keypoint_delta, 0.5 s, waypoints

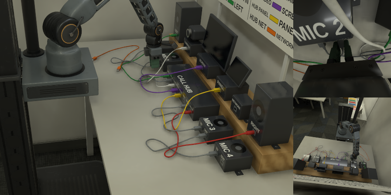R 75 855 1743, 8 100 1, 24 -1 -97, 14. Base. Camera 889, 2 51 86, 100 -4 0

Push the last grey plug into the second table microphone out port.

R508500501506500490499500516 B500500500
